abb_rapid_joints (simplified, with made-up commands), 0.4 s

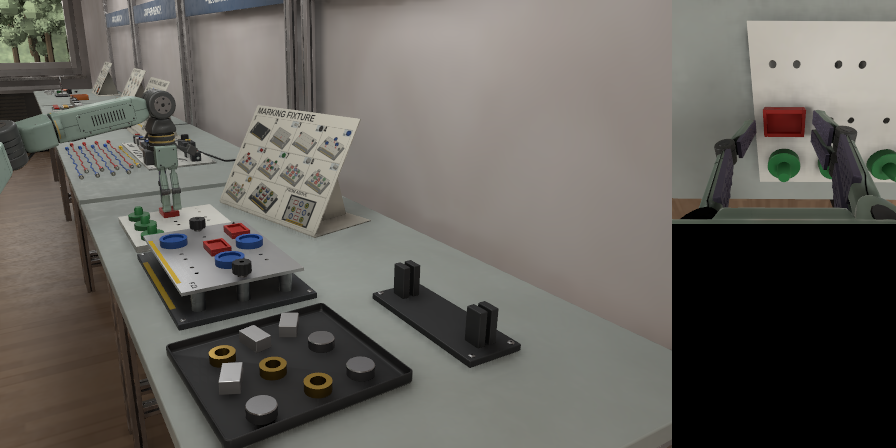R joints -74 100 83 76 82 99 7, 717 344 913, 0 0 -100, -18 -98 0, 70. Torso joints 614. Base. Camera 179 -1015 1305, 59 74 -31, 78 -63 0
MoveAbsJ [-73.5,99.7,83.0,75.7,82.3,99.0,6.8], v10, fine, tool0;
g_MoveTo 70.2;
Set_torso [613.6];
Set_base [0.0,0.0,0.0];

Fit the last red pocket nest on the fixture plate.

MoveAbsJ [-73.9,98.5,83.8,76.6,83.1,97.7,6.5], v50, fine, tool0;
Set_base [0.1,-0.2,0.0];
